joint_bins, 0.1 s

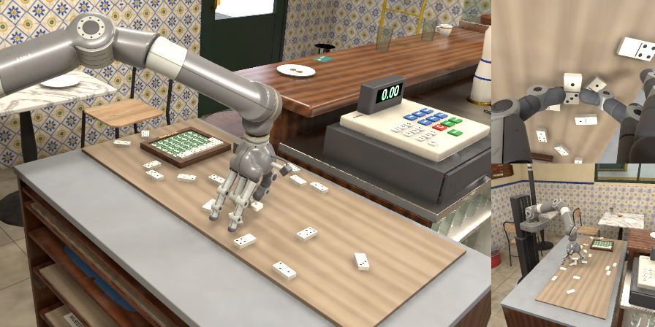R joints -2 67 -51 61 31 85 91, 739 -242 64, 7 8 -99, -95 -30 -9, 18, tips 0 -23 158, 30 105 171, 0 18 160, -30 105 171. Torso joints 828. Base. Camera 80 -1200 738, 49 75 -44, 85 -52 7

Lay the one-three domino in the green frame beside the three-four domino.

120 122 135 135 125 117 102 5 128 128 128 128 128 128 128 128 128 128 127 128 128 128 128 128
